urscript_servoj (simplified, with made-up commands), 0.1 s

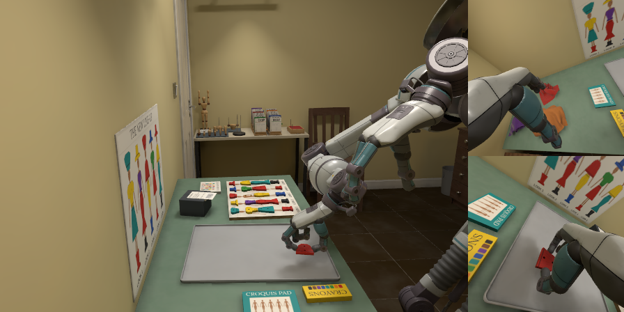R joints 76 27 -83 123 14 -104 93, 557 43 48, 3 -2 -100, 99 -17 4, 25, tips 24 27 133, 25 90 135, 9 55 79. L joints 105 94 -59 141 71 -86 66, 499 416 402, 2 1 -100, -94 -35 -3, 119, tips 22 14 152, 30 -130 154, 6 -130 154. Torso joints 459. Base. Camera 783 1053 645, -1 -96 -26, -100 1 -2
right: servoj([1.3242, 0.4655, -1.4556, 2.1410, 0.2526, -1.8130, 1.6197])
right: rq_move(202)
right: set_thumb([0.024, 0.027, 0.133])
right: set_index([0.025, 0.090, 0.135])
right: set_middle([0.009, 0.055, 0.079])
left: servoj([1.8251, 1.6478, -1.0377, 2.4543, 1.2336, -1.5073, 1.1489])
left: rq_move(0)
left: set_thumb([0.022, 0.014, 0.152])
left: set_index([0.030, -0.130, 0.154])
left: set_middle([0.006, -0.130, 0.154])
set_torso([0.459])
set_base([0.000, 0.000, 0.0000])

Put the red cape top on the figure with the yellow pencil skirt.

right: servoj([1.3574, 0.6451, -1.4552, 2.1975, 0.3110, -1.5853, 1.4647])
right: rq_move(235)
right: set_thumb([0.024, 0.033, 0.132])
right: set_index([0.026, 0.084, 0.134])
left: servoj([1.8232, 1.6487, -1.0397, 2.4544, 1.2313, -1.5062, 1.1485])
set_torso([0.460])
set_base([0.000, 0.000, 0.0002])
